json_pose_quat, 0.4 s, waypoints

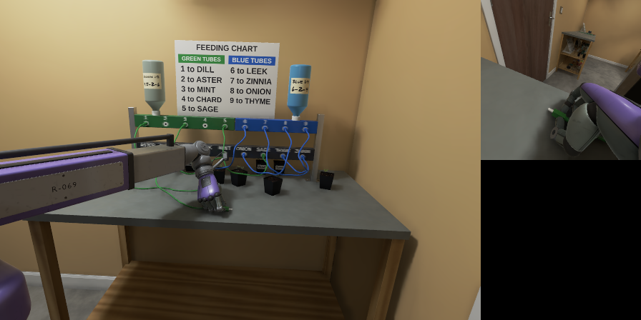R 636 -230 -3, 19 -40 -90, -90 -43 0, 0, tips 18 36 104, 19 58 103, 7 32 74, -8 28 69, -16 29 61. Base. Camera -37 -582 402, 88 39 -28, 42 -91 3
{"arm": {"position": [0.636, -0.230, -0.003], "rotation": [0.121, 0.824, -0.521, 0.189], "gripper": 0.000, "thumb": [0.018, 0.036, 0.104], "index": [0.019, 0.058, 0.103], "middle": [0.007, 0.032, 0.074], "ring": [-0.008, 0.028, 0.069], "little": [-0.016, 0.029, 0.061]}, "base": [0.000, 0.000, 0.000]}

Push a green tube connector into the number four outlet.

{"arm": {"position": [0.640, -0.224, 0.018], "rotation": [0.118, 0.841, -0.492, 0.190], "thumb": [0.020, 0.055, 0.091], "index": [0.023, 0.041, 0.090], "middle": [0.007, 0.031, 0.074], "ring": [-0.008, 0.028, 0.067], "little": [-0.015, 0.029, 0.064]}, "base": [0.000, 0.001, 0.000]}
